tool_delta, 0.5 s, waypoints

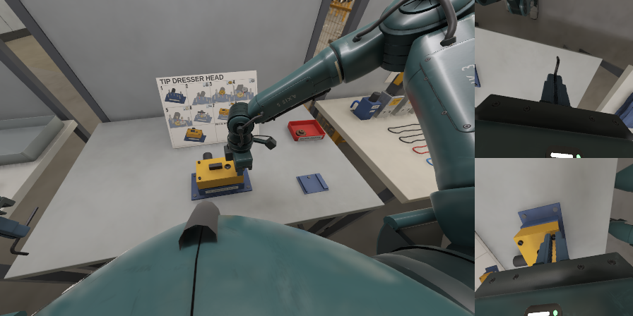R 7 436 310, -1 100 0, 19 0 -98, 8. L -459 350 94, 0 100 0, -98 0 -18, 4. Base. Head -10 50. Camera 1397, 0 77 64, 100 0 0

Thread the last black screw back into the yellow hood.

R500500501500500472515 L500500500500500500497 B500500500 E500500
